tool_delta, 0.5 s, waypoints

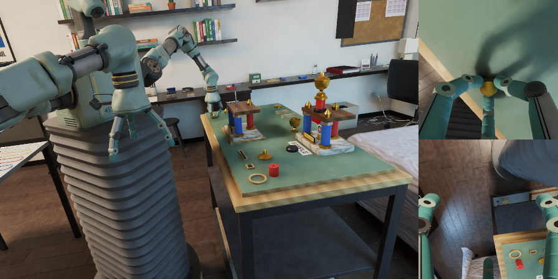R -205 230 593, 0 100 0, 54 0 84, 142, tips 0 -82 147, 71 41 147, -71 41 147. L -12 429 1468, 0 100 1, 99 0 13, 21, tips 0 18 146, 15 -8 146, -18 -10 146. Base. Camera 463, -4 37 93, 99 10 0

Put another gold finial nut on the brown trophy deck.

R500499500500500500500 L438512430500500460486t500492497i489505495m510505495 B500500500
